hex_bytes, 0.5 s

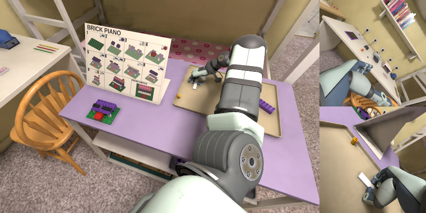R 195 585 590, -1 100 0, -94 -1 35, 5, tips 15 26 90, 15 50 92, 5 37 56, -8 34 51. L -506 332 37, -16 -9 98, 94 -31 12, 81, tips 13 10 103, 18 -89 104, 3 -89 105, -11 -90 102. Base. Head -47 53. Camera 589, 0 80 60, 100 0 0

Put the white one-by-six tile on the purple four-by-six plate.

80C809807800800800FFF8008008008008008008008077F48008077ED800800800800800800000800800800800800800800800800800800800800800800800800
